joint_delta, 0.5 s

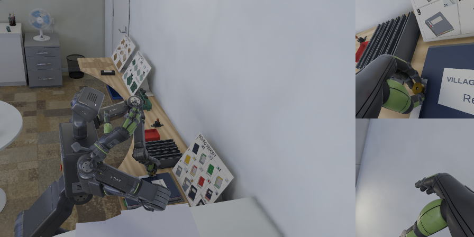R joints 101 45 28 136 70 -103 130, 140 -299 1511, 32 76 56, 75 -56 34, 96, tips 15 -12 123, 21 106 124, 4 106 125, -13 107 122, -28 104 102. L joints 102 16 -125 118 -117 87 -32, 418 102 848, 1 0 -100, -76 -65 -1, 16, tips 16 -32 124, 24 -65 125, 6 -62 124, -10 -43 56, -22 -42 51. Torso joints 391. Base. Camera -91 -1352 2117, 35 80 -50, 93 -34 10

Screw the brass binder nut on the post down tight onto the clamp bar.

R497499504503502499500500 L527659434596231252134485t500484495i499506498m501505498r500500500l500500500 T501 B500500500
